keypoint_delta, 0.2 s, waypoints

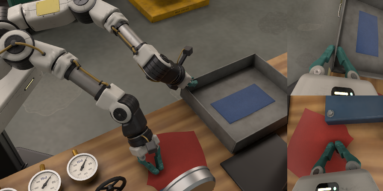R 37 741 409, 44 76 -48, -73 0 -68, 1. L 164 706 716, 64 67 37, 50 0 -87, 3. Camera 757, 0 73 68, 100 0 0

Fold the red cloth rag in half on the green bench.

R500501501507502508493502496 L499500501500500503505500496
